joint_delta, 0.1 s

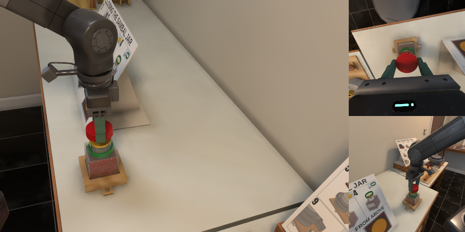R joints -45 22 105 0 53 -153, 368 220 149, 0 0 -100, -32 95 0, 58. Torso joints 480. Base. Camera 517 -365 628, 2 81 -59, 100 3 8

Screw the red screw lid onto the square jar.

R500506504500490499494 B500500500
